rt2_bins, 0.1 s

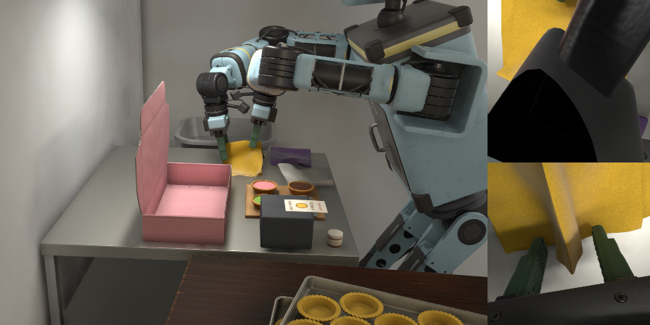R 520 -96 35, -19 1 -98, 6 100 0, 47. L 438 -85 73, 19 -1 -98, -6 -100 0, 10. Base. Camera 460 1450 580, 0 -94 -35, -100 -1 3

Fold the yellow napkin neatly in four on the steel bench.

0 128 128 128 128 128 128 172 128 128 128 128 128 128 243 128 128 128
